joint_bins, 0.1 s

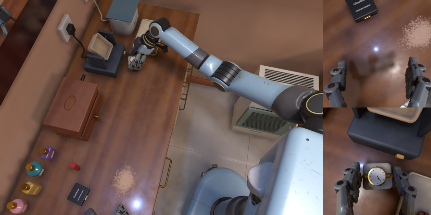R joints 55 20 48 37 -76 -47, 721 -375 42, 46 29 -84, 54 -84 0, 64. L joints 18 15 119 28 -107 167, 490 248 57, 37 -21 -90, -46 -89 2, 104. Torso joints 352. Camera 323 168 1017, 17 -36 -92, -91 -42 0

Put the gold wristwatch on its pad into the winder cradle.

128 128 130 128 126 129 137 128 128 128 128 128 128 255 128
